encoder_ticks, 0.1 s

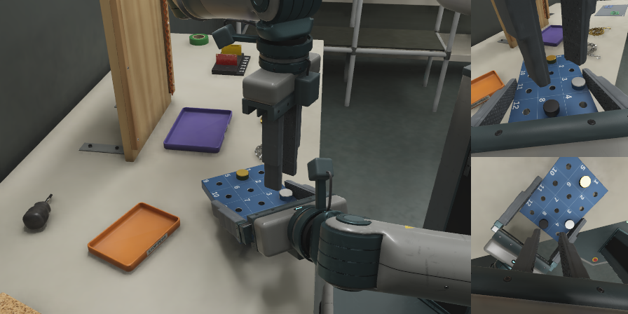R joints 64 24 -75 114 70 -101 154, 507 -46 134, 0 3 -100, -93 -35 -1, 34. L joints 38 24 -63 87 -71 51 -76, 513 -99 57, -18 -91 -36, -98 20 0, 120. Torso joints 784. Camera 892 385 535, -48 -69 -54, -81 58 -1
2782,2316,1195,3340,2840,902,3798,34,2485,2322,1331,3035,1236,2631,1187,120,784

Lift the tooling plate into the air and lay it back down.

2792,2326,1197,3426,2871,875,3873,34,2460,2305,1342,2985,1257,2642,1123,96,783
